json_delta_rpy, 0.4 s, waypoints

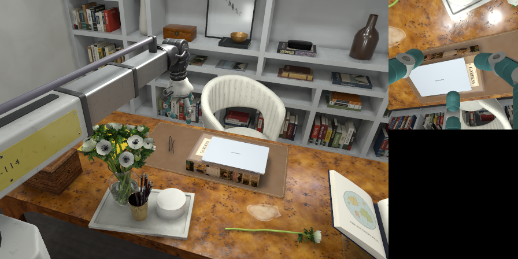R 802 -114 432, 5 -9 -99, 71 71 -3, 61, tips 0 -45 147, 30 17 147, -30 17 147. Camera -78 -438 978, 80 25 -55, 31 -95 2

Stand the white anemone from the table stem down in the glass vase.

{"arm": {"position": {"x": 19.4, "y": -116.4, "z": 1.1}, "rotation": {"roll": -1.3, "pitch": -1.2, "yaw": -11.6}, "grip": 0.32, "thumb": {"thumb_x": 0.0, "thumb_y": 13.7, "thumb_z": -0.2}, "index": {"index_x": -4.2, "index_y": -2.4, "index_z": 0.0}, "middle": {"middle_x": 4.2, "middle_y": -2.4, "middle_z": 0.0}}}
